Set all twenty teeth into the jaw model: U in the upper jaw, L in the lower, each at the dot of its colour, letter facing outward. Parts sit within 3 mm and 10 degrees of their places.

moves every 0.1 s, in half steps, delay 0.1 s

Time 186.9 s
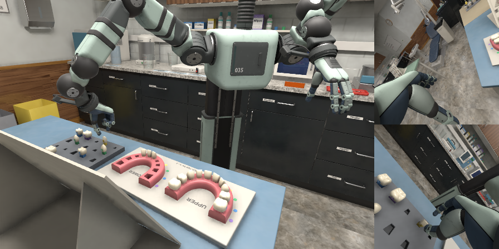C523 R429581423499600500549501587014t512521605i513558605m505537563r492534555e460480425 L590543385500600501480499598081t513510603i518411604m503411605r489410602e628458449

hold
R502512502
R502524502
R502532504
R502530502500500500500
R502524502
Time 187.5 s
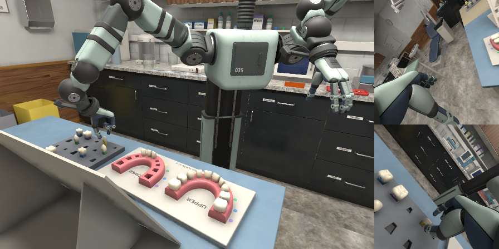C523 R429585423499600500549501587014t512521605i513558605m505537563r492534555e459483425 L590543385500600501480499598081t513510603i518411604m503411605r489410602e628458449

R502514502
R502506502500500500500
hold
hold
hold
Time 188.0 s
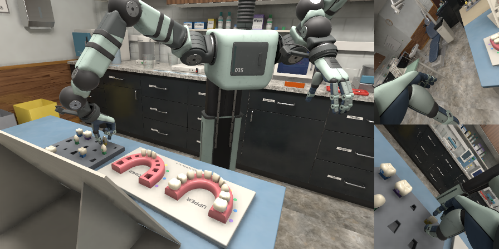C523 R430589422499600500549500587014t512521605i513558605m505537563r492534555e457487424 L590543385500600501480499598081t513510603i518411604m503411605r489410602e628458449

hold
Rt500504500i500497500
Rt500506500i500495500
Ri500495500
Rt500505500i500495500
Rt500505500i501495500
Rt500505500i501495500
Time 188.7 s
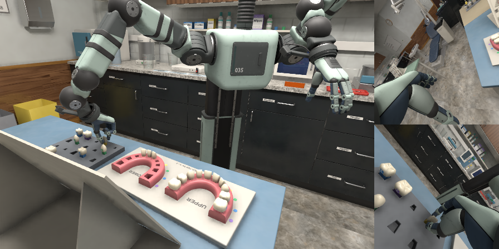C523 R430589422499600500549500587004t513528605i513552606m505537563r492534555e457487424 L590543385500600501480499598081t513510603i518411604m503411605r489410602e628458449

hold
Rt501505498i501495498m500500499
Rt501510496i501490496m500500497r500500498
Rt502515494i502486494
R500490504m500500497r500500497
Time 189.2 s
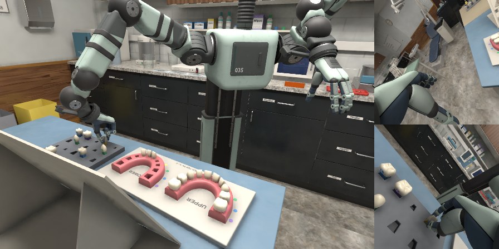C523 R430589422499600500549500587001t513529604i513550605m505537561r492534554e457487424 L590543385500600501480499598081t513510603i518411604m503411605r489410602e628458449

R502474504m500500497
R504460502500492500500r500500498
R506450500500480500500m500500497r500500498
R508450498500470500500
R512458494500464500500m500500498r500500498
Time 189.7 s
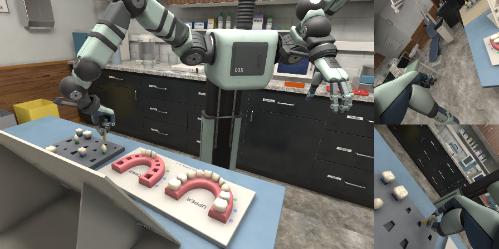C523 R430579422499600500537500593001t513530604i513550605m505537556r492534551e464479423 L590543385500600501480499598081t513510603i518411604m503411605r489410602e628458449

R516466492500462500500m500500498r500500498
R520472490500462500500e560476475
R524476488500462500500m500500498r500501498
R526480488500462500500
R528484486500462500500
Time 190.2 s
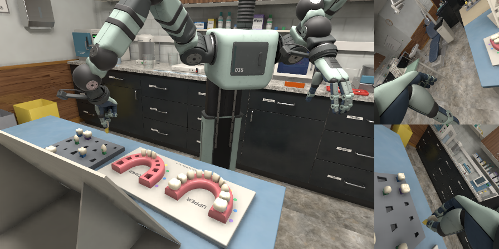C523 R435573419499600500506500600001t513530604i513550605m505537554r492534548e476473418 L590543385500600501480499598081t513510603i518411604m503411605r489410602e627457449

R530488484500462500500
R532490484500462500500m500501499r500501499
R530492484500462500500
R530496484500462500500
R532498484500462500500
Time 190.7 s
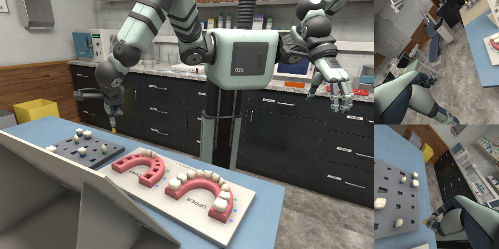C523 R443570414499600500467500594001t513530604i513550605m505538553r492536547e493468415 L590543385500600501480499598081t513510603i518411604m503411605r489410602e627457449

R532496484498462500500
R530496482498462500500
R530498484500462500500
R532498484500462500500
R532498484500462500500
